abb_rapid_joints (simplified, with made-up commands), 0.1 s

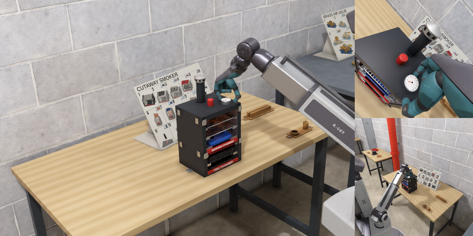R joints -35 122 142 -3 -93 7, 545 356 271, -12 -4 -99, 88 45 -12, 33, tips 15 8 117, 16 77 118, 6 35 83, -9 30 74, -18 30 64. Torso joints 449. Base. Camera -935 1120 959, 85 -32 -41, -37 -93 -6
MoveAbsJ [-35.0,122.5,141.8,-3.3,-92.8,7.3], v10, fine, tool0;
g_MoveTo 33.1;
Set_thumb [14.8,7.7,116.7];
Set_index [15.7,76.6,118.5];
Set_middle [6.1,35.0,82.9];
Set_ring [-8.6,29.7,73.9];
Set_little [-17.5,30.5,64.4];
Set_torso [448.7];
Set_base [0.0,0.0,0.0];

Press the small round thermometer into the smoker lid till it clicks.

MoveAbsJ [-34.9,121.6,141.7,-3.2,-93.2,7.2], v40, fine, tool0;
g_MoveTo 40.3;
Set_thumb [15.6,5.0,120.7];
Set_index [16.3,84.6,123.0];
Set_middle [6.2,35.8,85.2];
Set_ring [-8.6,31.2,77.2];
Set_little [-17.5,32.1,69.9];
Set_torso [447.2];
Set_base [0.0,-0.1,0.0];
